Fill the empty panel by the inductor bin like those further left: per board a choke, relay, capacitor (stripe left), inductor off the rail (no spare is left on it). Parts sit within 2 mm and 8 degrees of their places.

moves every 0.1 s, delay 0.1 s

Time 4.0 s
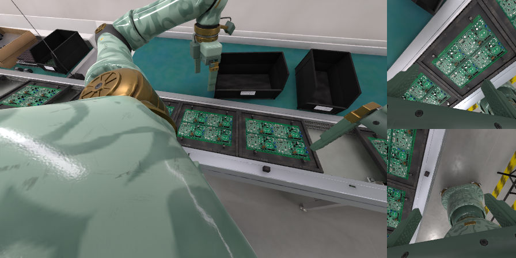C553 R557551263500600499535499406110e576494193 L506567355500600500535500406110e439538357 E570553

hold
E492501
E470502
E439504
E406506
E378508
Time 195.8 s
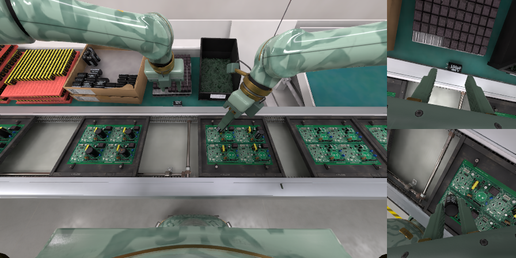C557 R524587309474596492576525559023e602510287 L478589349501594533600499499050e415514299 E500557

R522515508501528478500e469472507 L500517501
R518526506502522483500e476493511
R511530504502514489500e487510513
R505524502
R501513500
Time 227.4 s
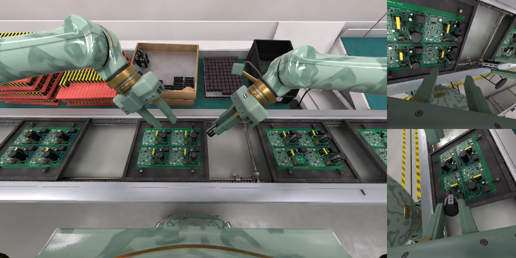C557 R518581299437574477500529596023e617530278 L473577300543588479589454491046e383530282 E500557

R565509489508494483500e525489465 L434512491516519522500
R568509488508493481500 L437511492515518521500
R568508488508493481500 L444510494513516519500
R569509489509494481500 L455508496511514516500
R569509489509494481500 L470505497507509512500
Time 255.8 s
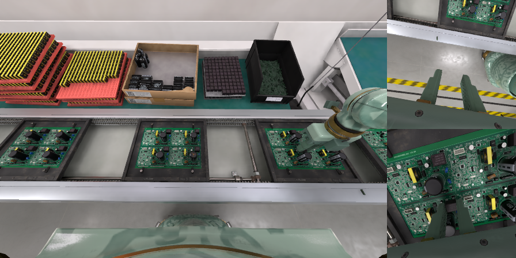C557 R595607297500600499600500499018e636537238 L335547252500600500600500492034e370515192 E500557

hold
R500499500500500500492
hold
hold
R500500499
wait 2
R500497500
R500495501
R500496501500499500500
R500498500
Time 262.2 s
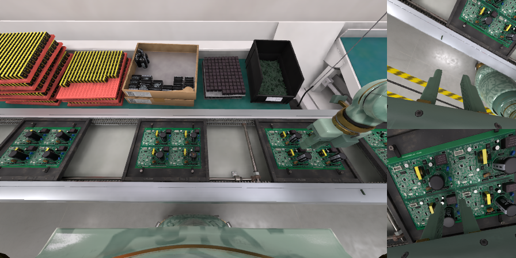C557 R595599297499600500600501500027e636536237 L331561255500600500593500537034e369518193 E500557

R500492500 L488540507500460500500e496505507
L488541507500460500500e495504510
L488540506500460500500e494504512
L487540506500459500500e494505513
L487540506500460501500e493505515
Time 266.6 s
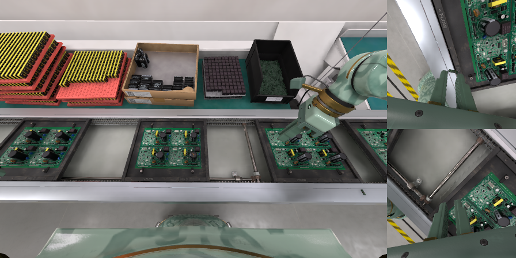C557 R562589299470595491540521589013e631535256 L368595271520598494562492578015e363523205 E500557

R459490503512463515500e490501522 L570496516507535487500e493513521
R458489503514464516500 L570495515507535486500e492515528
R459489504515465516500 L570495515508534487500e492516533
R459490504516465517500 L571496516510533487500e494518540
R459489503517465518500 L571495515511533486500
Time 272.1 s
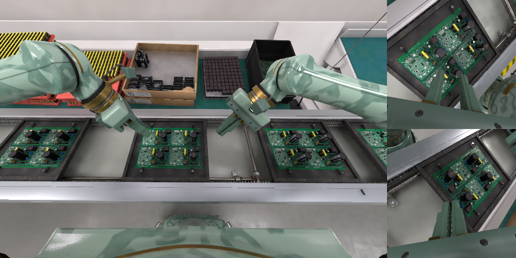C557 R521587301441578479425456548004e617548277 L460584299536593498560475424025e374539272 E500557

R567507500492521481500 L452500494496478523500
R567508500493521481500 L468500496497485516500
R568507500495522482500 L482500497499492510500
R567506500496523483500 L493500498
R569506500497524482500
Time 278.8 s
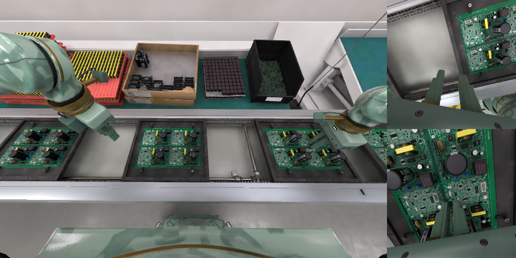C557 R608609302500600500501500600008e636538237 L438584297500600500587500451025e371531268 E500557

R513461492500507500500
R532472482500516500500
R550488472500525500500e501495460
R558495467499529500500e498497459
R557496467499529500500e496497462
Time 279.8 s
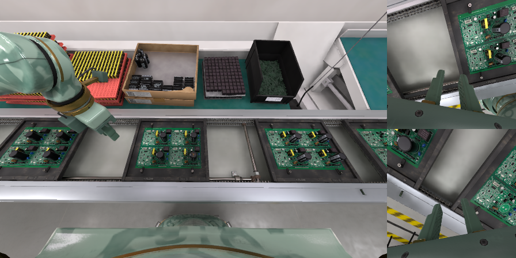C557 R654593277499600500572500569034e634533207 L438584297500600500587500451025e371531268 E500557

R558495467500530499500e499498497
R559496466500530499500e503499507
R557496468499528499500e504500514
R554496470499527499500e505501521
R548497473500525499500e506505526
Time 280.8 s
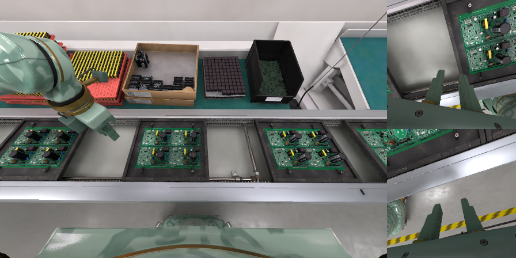C557 R702590250499600500600501491034e636534219 L438584297500600500587500451025e371531268 E500557

hold
hold
B500498500
B500495500
B500492500
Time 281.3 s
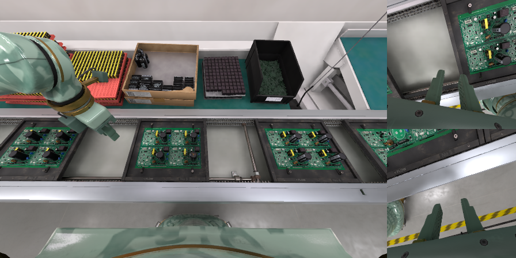C557 R702590250500600500600500491034e637534219 L438584297500600500587500451025e371531268 E500557

B501489500
B501485500
B501482500
B501479500
B501476500
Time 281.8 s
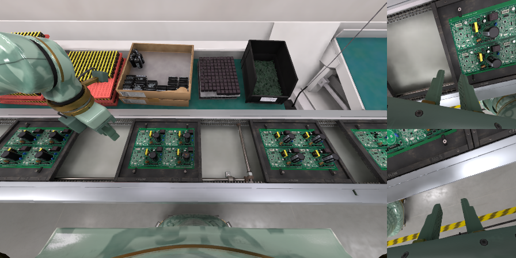C557 R702590250500600500600500491034e638534220 L438584297500600500587500451025e372531268 E500557

B501473500
B501470500
B501467500
B501464500
B502462500
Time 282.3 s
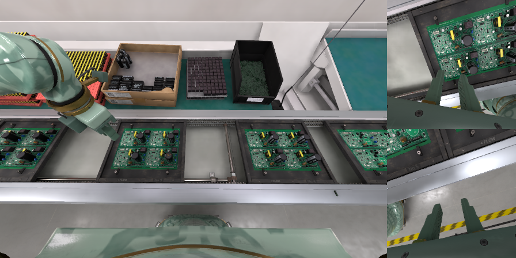C557 R702590250500600500600500491034e638534220 L438584297500600500587500451025e373531268 E500557

B502458500
B502456500
B502454500
R500499499 B502452500
B502450501
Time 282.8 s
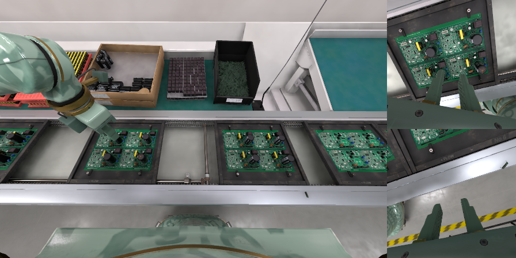C557 R702590250500600500600500491034e636534220 L438584297500600500587500451025e371531268 E500557

B502448501
B502447500
B502444500
B502443500
B502441500
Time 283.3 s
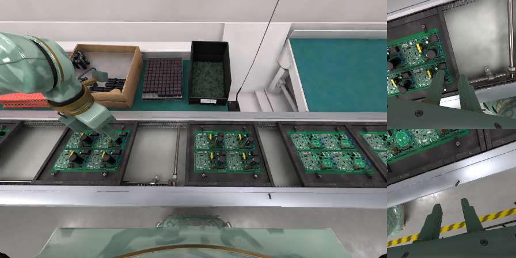C557 R702590250500600500600500491034e636534220 L438584297500600500587500451025e371531268 E500557

B503441500
B503440500
B502439500
B502438500
B503439500
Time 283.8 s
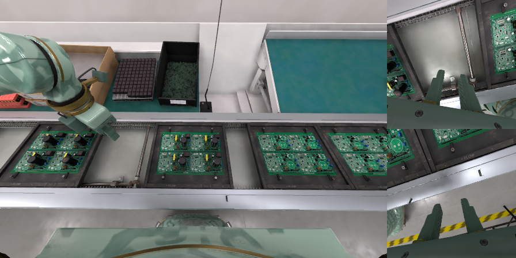C557 R702590250500600500600500491034e637534219 L438584297500600500587500451025e371531267 E500557

B503439500
B502438500
B502438500
B503438500
B503439501
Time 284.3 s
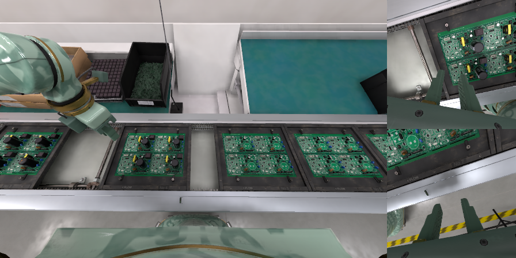C557 R702590250500600500600500491034e636534220 L438584297500600500587500451025e371531268 E500557

B502440501
B502441500
B502441500
B503442500
B503443500
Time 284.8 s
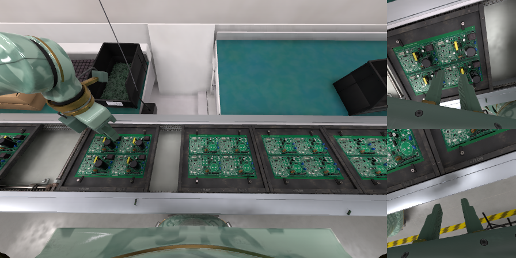C557 R702590250500600500600500491034e636534220 L438584297500600500587500451025e371531268 E500557

B502446500
B502448500
B502450500
B502452500
B502453500
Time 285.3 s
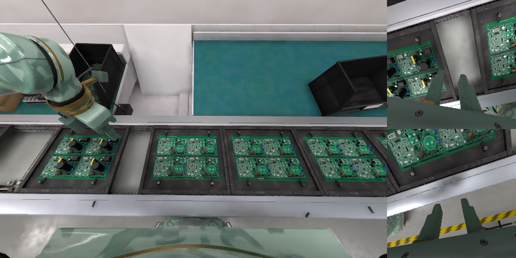C557 R702590250500600500600500491034e639534220 L438584297500600500587500451025e373531268 E500557

B502455500
B502458500
B501461500
B501464500
B501466500
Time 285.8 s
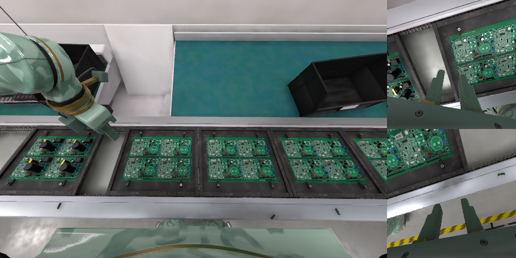C557 R702590250500600500600500491034e638534220 L438584297500600500587500451025e373531268 E500557

B502469500
B502472501
B501475500
B500478500
B500481500
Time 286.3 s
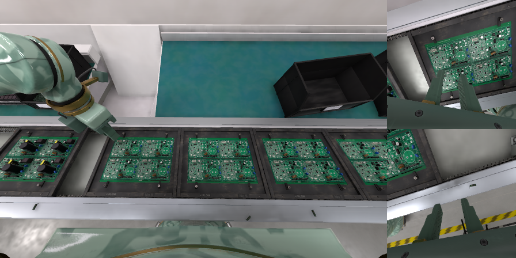C557 R702590250500600500600500491034e637534219 L438584297500600500587500451025e372531267 E500557

B501485500
B501488500
B501491500
B500495500
hold
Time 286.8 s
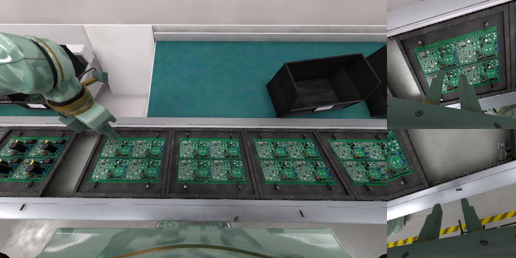C557 R702590250500600500600500491034e636534219 L438584297500600500587500451025e371531268 E500557

hold
hold
hold
hold
hold
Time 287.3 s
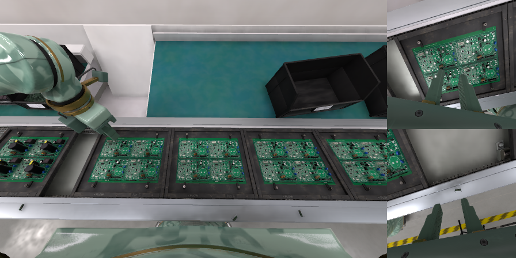C557 R702590250500600500600500491034e636534220 L438584297500600500587500451025e371531268 E500557

R499503499
R498509498
R496516497
R495520497
R496517496
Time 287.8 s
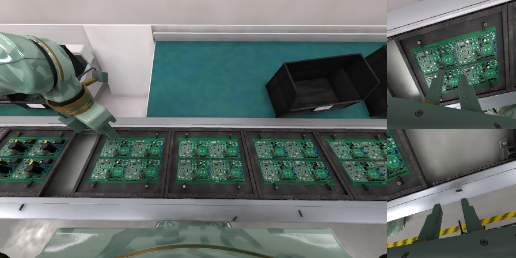C557 R701596250500600500600500491034e636534217 L438584297500600500587500451025e371531268 E500557

R497511497
R498505499
hold
hold
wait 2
R496495504500501500500
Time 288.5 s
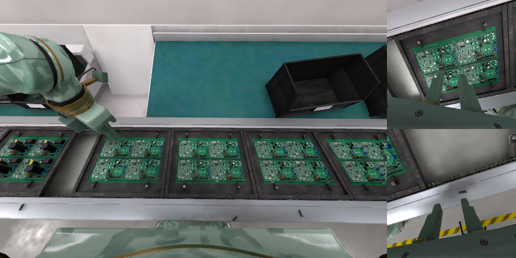C557 R700600249500600500600500491034e636535216 L438584297500600500587500451025e371531268 E500557

R490490510500502500500
R482483517500503500500
R476479522500503500500
R479482519500503500500
R486488513500502500500
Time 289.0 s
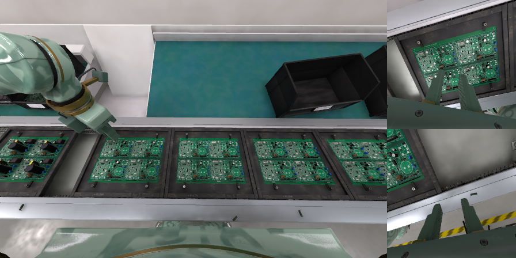C557 R691592257500600500599500487034e635532211 L438584297500600500587500451025e371531268 E500557

R493494506
hold
hold
hold
hold
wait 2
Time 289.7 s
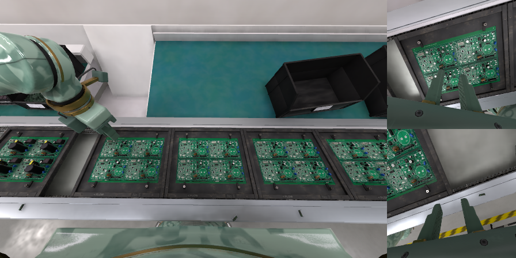C557 R689590259500600500599500485034e635531210 L438584297500600500587500451025e371531268 E500557

L499500499
hold
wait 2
B498498500
R500499500 B494490499
B488481499
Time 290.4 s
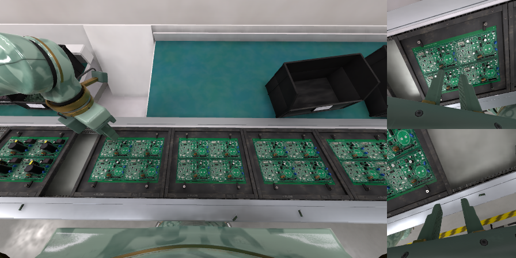C557 R689590259500600500599500486034e636531210 L438584297500600500587500451025e372531267 E500557

B483474498
B481472498
B482474498
B486480499
B493489499
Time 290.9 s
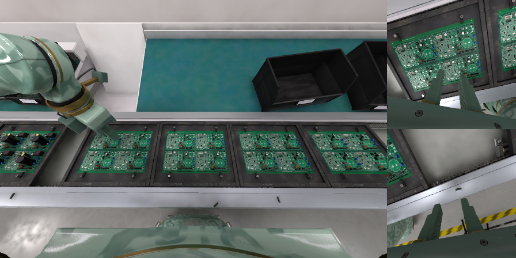C557 R689590259500600500599500485034e635531210 L437584297500600501587500451025e371531267 E500557

hold
hold
hold
L501498499
hold
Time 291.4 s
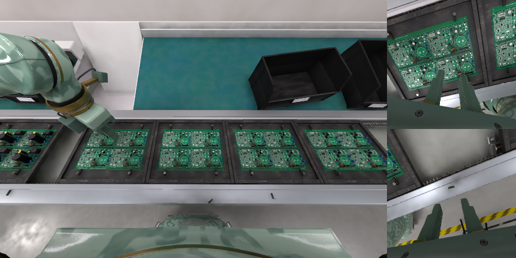C557 R689590259500600500599500486034e635531210 L437584297500600500587500451025e371531267 E500557

hold
hold
hold
R500504500
R500509501
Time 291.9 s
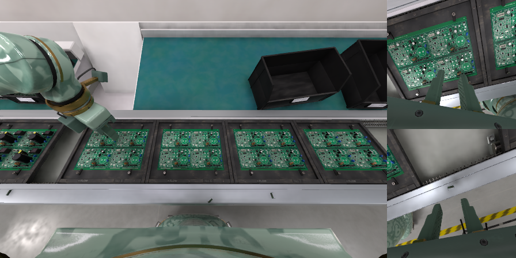C557 R689591259500600500599500485034e635531211 L438584297500600500587500451025e371531268 E500557

R500516503
R499520504500499500500
R499517503
R500511502
R500506500
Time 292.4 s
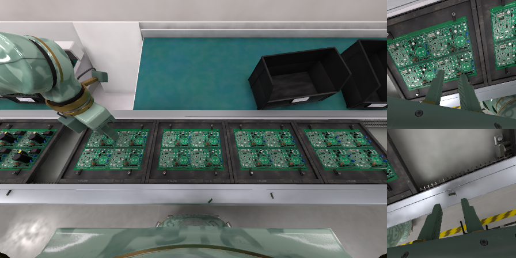C557 R689599261500600500599500486034e635532213 L438584297500600500587500451025e371531267 E500557

hold
hold
hold
R500499500
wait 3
R500506497500500500493
R500513495500499500500
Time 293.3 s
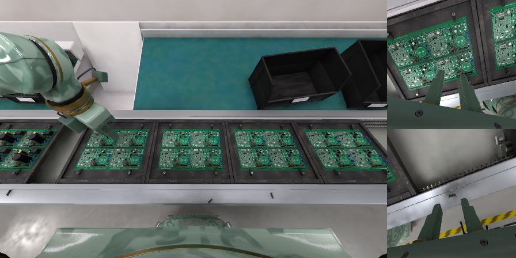C557 R689600261500600500599500486034e635533213 L438584297500600500587500451025e371531267 E500557

R501518494
R501520495501499500500
R500515497
R500508499
R500503500
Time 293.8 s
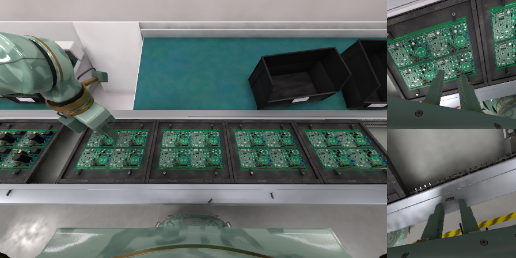C557 R689609259500600500599500488027e635534213 L438584297500600500587500451025e371531267 E500557

hold
hold
R500500500
R500500500500500500486
hold
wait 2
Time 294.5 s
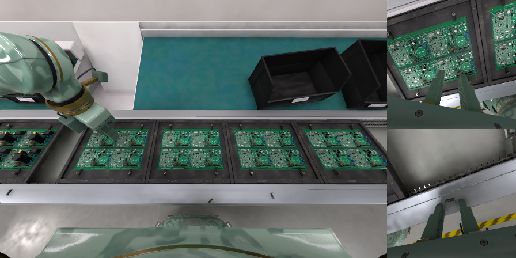C557 R689609259500600500599500488027e636534214 L438584297500600500587500451025e371531268 E500557

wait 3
R500500499500500500496
hold
hold
R500491499500500500490 L504499500500505498487
R498482500 L509498501500512496500
R485474503499496502500 L515498502500522493500
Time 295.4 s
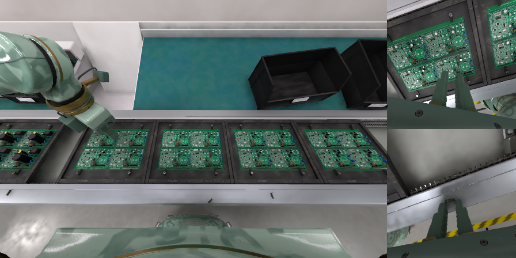C557 R689606259500600500599500488015e635533212 L439583297503600500583498444012e371531268 E500557

R469471507499492504500e497495484 L522497503500531489500
R451479511499489507500e495495481 L527496503501537487500
R437490514499486509500e495496483 L529495503502540486500
R431496515499484510500 L530495504504540485500
R431496515499484510500 L529495504507539484500
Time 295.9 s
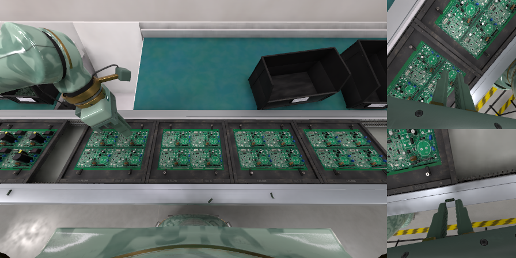C557 R666597264491600498599509507015e633530205 L452582299522597494535486407012e373536272 E500557

R430496515499484510500 L530495503509540483500
R429496515500484511500e501500503 L530495503510540482500
R429496515501484511500e502504506 L530495503512538482500
R430496515502484511500e503504510 L529494504515536481500
R430496515502484511500e505504517 L529494504517535480500
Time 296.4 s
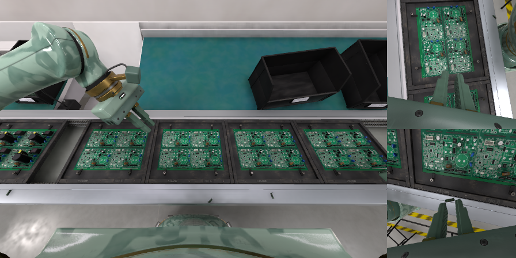C557 R628595272475597492590526536015e633529204 L469579301546588486461505408012e379546278 E500557

R430496515502485511500e506506521 L529494503518535480500
R430496515502485511500e506508529 L530494503520534480500
R430496515503485512500 L529496503520531480500
R429495516504485512500 L532500501519528481500
R430494516504486512500 L532506498517522483500
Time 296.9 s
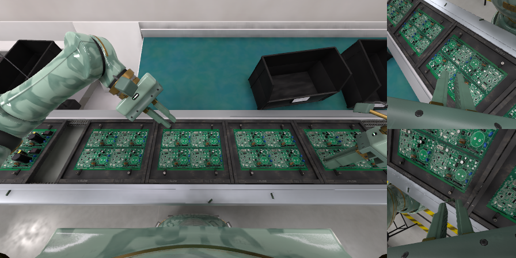C557 R591592280460591487570539560015e636532216 L485576302565572478427553456012e388560282 E500557

R429495515505486512500 L527510496510513490500
R430495515505486512500 L517511496504505496500
R430494515506486512500 L508507497501501499500
R430494515506487512500e486512557
R430494515506487512500e481511558 L500500499
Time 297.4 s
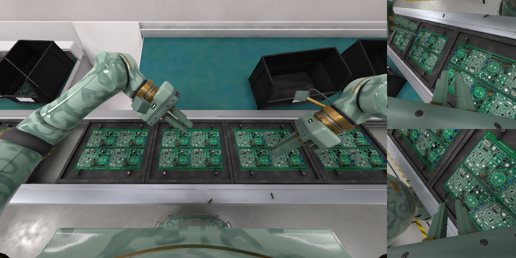C557 R553590288447583482542544579015e635539243 L495580301571566476429566476012e397571283 E500557

R431494515507488512500e475513557
R430495516508488513500e469517555
R430494516508488513500e465518551
R433494514508489513500e461518546
R440495512507491511500
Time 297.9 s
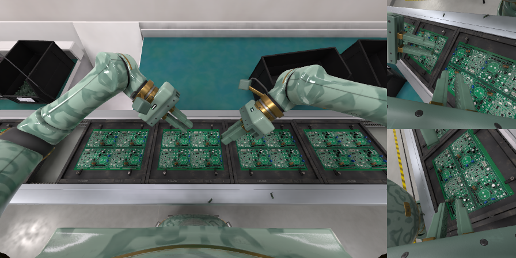C557 R517587296435572477513540591015e620547274 L495581301571566476429566476012e397571283 E500557

R456496509505493508500
R473497506503496505500
R487498502502498503500
hold
hold
